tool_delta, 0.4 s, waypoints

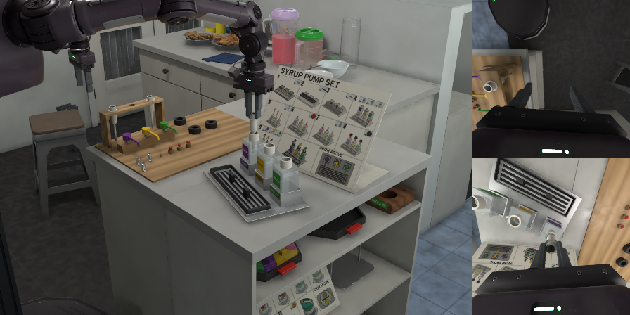R 42 587 1531, 0 100 0, -81 0 58, 20. L -537 601 1858, 0 100 0, -59 0 80, 76. Base. Camera 783, -1 43 90, 100 1 0

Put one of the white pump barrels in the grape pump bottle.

R500500544500500500480 L500500500500500499500 B500500500
